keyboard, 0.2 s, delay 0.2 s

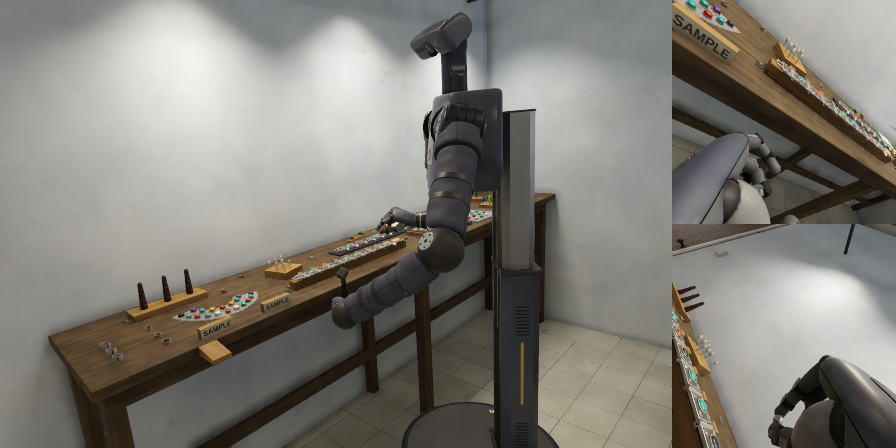R 136 396 1614, -76 51 40, -62 -75 -23, 0, tips 15 36 124, 16 57 125, 7 45 62, -10 43 56, -22 42 50. L 25 509 1215, 63 24 74, 78 -22 -59, 28, tips 16 -17 107, 17 -77 108, 6 -44 74, -10 -40 66, -21 -39 60. Base. Camera 521, -2 22 98, 100 9 0

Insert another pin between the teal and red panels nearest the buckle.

R> d18 f34 w2 i4 q2 L> x1
